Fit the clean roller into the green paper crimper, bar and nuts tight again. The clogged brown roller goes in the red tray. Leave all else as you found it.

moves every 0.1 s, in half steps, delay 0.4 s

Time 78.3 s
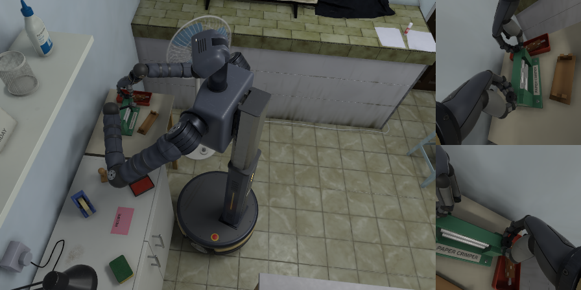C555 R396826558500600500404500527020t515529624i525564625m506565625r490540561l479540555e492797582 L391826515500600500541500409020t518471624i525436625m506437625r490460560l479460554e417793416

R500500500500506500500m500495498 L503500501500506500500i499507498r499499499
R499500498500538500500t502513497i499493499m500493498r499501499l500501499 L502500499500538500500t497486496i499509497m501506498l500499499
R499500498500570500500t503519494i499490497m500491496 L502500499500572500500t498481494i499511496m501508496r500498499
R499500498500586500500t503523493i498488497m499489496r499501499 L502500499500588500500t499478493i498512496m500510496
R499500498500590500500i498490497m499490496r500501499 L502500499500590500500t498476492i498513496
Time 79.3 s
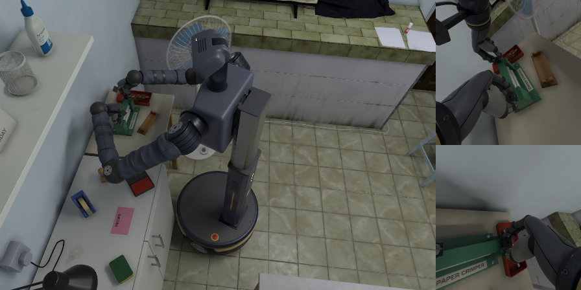C555 R396826558500600499450501586021t513528624i523564625m506565625r490542556l478541551e481799566 L391826515499600500467499406020t521472624i523435625m505437624r490457556l478458551e412787423

Rt502497500i500503500m500502500 Lt496503500m501496500
hold
Ri499501500m500501499 L499500498i500499500
R500500500500494500500t501497500i499503500m500502500r500499501l500500501 L499500498500492500500t500502500i500497500m500498500
R501500502500456500500i500503500m500503500r500498504 L499500498500454500500
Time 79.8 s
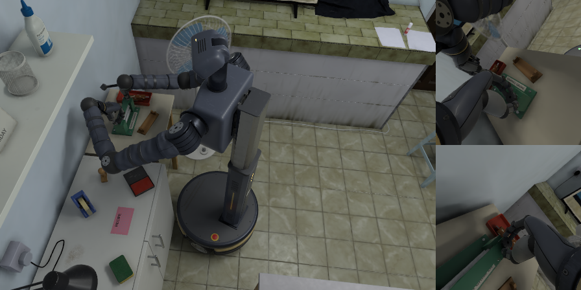C555 R396826558500600500471500596026t512526624i524566625m506568625r490542556l478541551e476798561 L392825515500600500445500417025t521474624i523433625m505435624r490457556l478458551e411786428

R501500502500414500500t502504500i500496500m501497500r500498510l501498508e553510570 L500500500500414500500t496498501i500505500m501502501r500503510l501503509
R503498501498396501500i500496500m501496500 L503500501500398500500i500505500e532538450
R504498499498400501500i500495500 L504498502500400500500t497496501i500505500m500503501e545562478
R503500501499436503500t500499500i501500500 L500500500500434500500t499498499m500501499
R500502500498474501500t500514496i499492498m499494498r500500499 L497502499500474500500t501487496i499506498m500506497r500499499l500499499
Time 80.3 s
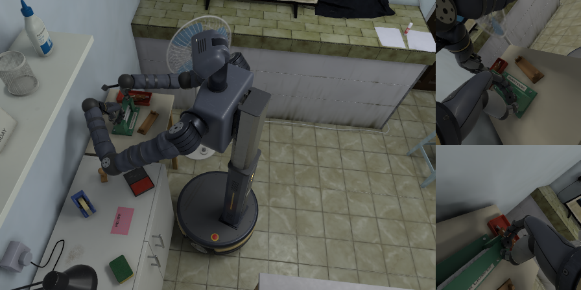C555 R395826558501600500450500587033t514523624i523570625m506571625r490541559l478541552e482799568 L391826515500600499466499406030t519476624i523430625m506432624r490457556l478458551e412788421

Rt503530489i498484495m499487495r500500497l500500497 Lt503477492i499510496m500510495r500500497l500500497
R499502498500504500500t505540481i497479492m499482491 L499500498500506500500t503476492i499511496m499510496l501500497
R499502498500540500500t504534485i498483493m500485493r500500497 L499500498500540500500t504471489i498514495m499513495r500500497l501500497
R497502499500580500500t504534485i497481493m500484493r500500497l501501498 L497502499500580500500t504473490r500500497
R497502499500602500500t506531487i497484494m499485494l501501498 L498502501500602500500t502480494i498510497m500509497r500500497l500500498
